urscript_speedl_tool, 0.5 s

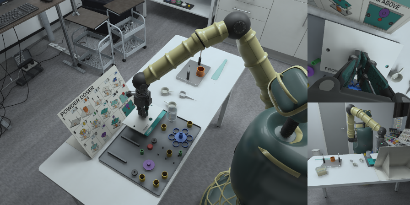R -68 1072 884, -1 100 0, 53 1 85, 5. Base. Camera 1185, -1 75 67, 100 1 0

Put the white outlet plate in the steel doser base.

speedl(in_tool([0.000, 0.235, -0.045, 0.00, 0.00, 0.00]), a=5)
rq_move(255)
set_base([0.000, 0.000, 0.000])
